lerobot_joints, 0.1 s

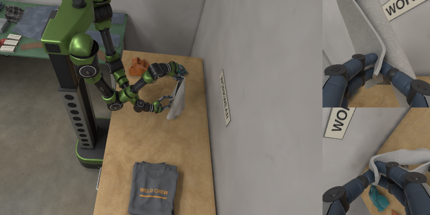R joints -15 13 127 21 -62 150, 621 -40 1285, 64 20 -74, -52 -60 -61, 0, tips 0 -6 146, 12 4 147, -12 5 147. L joints -53 15 62 -85 -52 157, 577 -63 1062, 81 57 16, 56 -65 -51, 0, tips 0 10 146, 12 -6 148, -12 -5 148. Torso joints 788. Base. Camera 376 -1089 2432, 8 57 -82, 99 1 10
{"right_j1.pos": -14.8, "right_j2.pos": 12.7, "right_j3.pos": 126.8, "right_j4.pos": 20.6, "right_j5.pos": -61.7, "right_j6.pos": 149.9, "right_grip.pos": 0, "right_thumb_x.pos": 0.0, "right_thumb_y.pos": -5.7, "right_thumb_z.pos": 146.0, "right_index_x.pos": 11.5, "right_index_y.pos": 4.3, "right_index_z.pos": 147.3, "right_middle_x.pos": -11.5, "right_middle_y.pos": 5.4, "right_middle_z.pos": 146.8, "left_j1.pos": -52.9, "left_j2.pos": 14.6, "left_j3.pos": 62.4, "left_j4.pos": -85.0, "left_j5.pos": -52.3, "left_j6.pos": 157.3, "left_grip.pos": 0, "left_thumb_x.pos": 0.0, "left_thumb_y.pos": 10.2, "left_thumb_z.pos": 146.1, "left_index_x.pos": 11.5, "left_index_y.pos": -6.3, "left_index_z.pos": 147.9, "left_middle_x.pos": -11.5, "left_middle_y.pos": -5.0, "left_middle_z.pos": 147.7, "t1.pos": 788.2, "forward.pos": 0.0, "left.pos": 0.0, "turn_left.pos": 0.0}

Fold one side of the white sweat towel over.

{"right_j1.pos": -13.5, "right_j2.pos": 12.9, "right_j3.pos": 126.6, "right_j4.pos": 21.8, "right_j5.pos": -61.0, "right_j6.pos": 149.1, "right_grip.pos": 0, "right_thumb_x.pos": 0.0, "right_thumb_y.pos": 24.1, "right_thumb_z.pos": 126.8, "right_index_x.pos": 11.5, "right_index_y.pos": -20.0, "right_index_z.pos": 133.3, "right_middle_x.pos": -11.5, "right_middle_y.pos": -17.4, "right_middle_z.pos": 133.8, "left_j1.pos": -52.7, "left_j2.pos": 8.6, "left_j3.pos": 74.7, "left_j4.pos": -76.2, "left_j5.pos": -49.5, "left_j6.pos": 148.7, "left_grip.pos": 0, "left_thumb_x.pos": 0.0, "left_thumb_y.pos": -20.4, "left_thumb_z.pos": 127.2, "left_index_x.pos": 11.5, "left_index_y.pos": 18.9, "left_index_z.pos": 133.5, "left_middle_x.pos": -11.5, "left_middle_y.pos": 20.3, "left_middle_z.pos": 133.5, "t1.pos": 788.3, "forward.pos": 0.0, "left.pos": -0.2, "turn_left.pos": 0.0}
